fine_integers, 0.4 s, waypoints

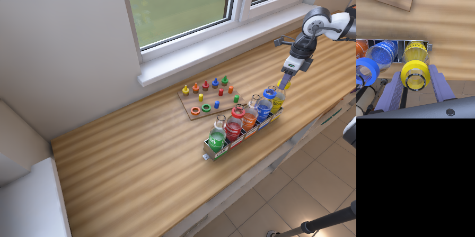R 559 -185 199, 1 0 -100, 35 -94 0, 42. Base. Camera 248 426 661, 59 -28 -76, -47 -88 -4
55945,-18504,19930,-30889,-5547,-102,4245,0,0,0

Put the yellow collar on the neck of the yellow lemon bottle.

55950,-18508,19241,-30896,-5546,-113,5345,2,6,0
